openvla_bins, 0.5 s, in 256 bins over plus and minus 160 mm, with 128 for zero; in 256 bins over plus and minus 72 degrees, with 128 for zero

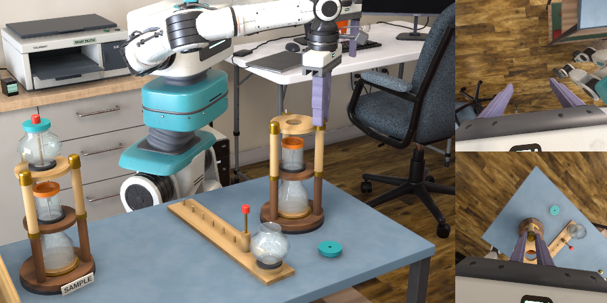R 215 -77 1484, 2 92 39, -47 35 -81, 22. L 363 -311 2074, 2 92 39, -85 22 -48, 100. Base. Camera 779, -2 -92 -39

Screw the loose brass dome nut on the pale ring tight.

128 128 128 130 219 166 0 128 128 128 128 128 128 198 128 128 128
